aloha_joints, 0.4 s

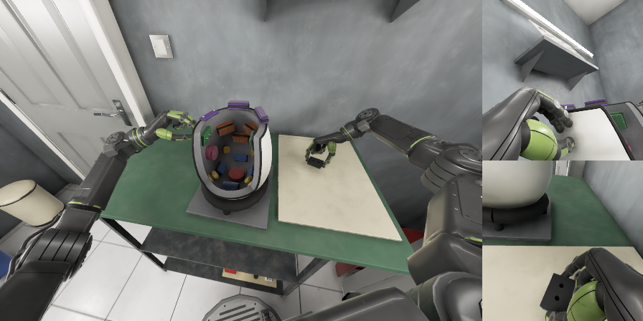R joints 84 63 -92 51 137 -81 -51, 492 -431 56, -31 33 -89, 75 66 -2, 31, tips 15 16 124, 15 79 125, 7 45 62, -10 43 56, -22 42 51. L joints 57 20 -35 62 142 -69 -54, 549 21 232, -27 -91 -32, -32 39 -86, 12, tips 15 -33 124, 24 -60 126, 6 -60 125, -10 -40 66, -21 -39 59. Torso joints 431. Base. Camera 105 -23 500, 71 -18 -68, -24 -97 0
[0.997, 0.352, -0.603, 1.082, 2.475, -1.212, -0.949, 0.12, 0.015, -0.033, 0.124, 0.024, -0.060, 0.126, 0.006, -0.060, 0.125, -0.010, -0.040, 0.066, -0.021, -0.039, 0.059, 1.464, 1.104, -1.610, 0.898, 2.388, -1.413, -0.887, 0.32, 0.015, 0.016, 0.124, 0.015, 0.079, 0.125, 0.007, 0.045, 0.062, -0.010, 0.043, 0.056, -0.022, 0.042, 0.051, 0.431, 0.000, 0.000, 0.000]

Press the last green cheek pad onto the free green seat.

[0.997, 0.352, -0.603, 1.082, 2.475, -1.212, -0.948, 0.12, 0.015, -0.033, 0.124, 0.024, -0.060, 0.126, 0.006, -0.060, 0.125, -0.010, -0.040, 0.067, -0.021, -0.039, 0.059, 1.553, 1.271, -1.648, 1.326, 2.106, -1.109, -0.633, 0.17, 0.016, 0.037, 0.120, 0.017, 0.059, 0.122, 0.007, 0.045, 0.062, -0.010, 0.043, 0.055, -0.022, 0.042, 0.051, 0.431, 0.000, 0.000, 0.000]
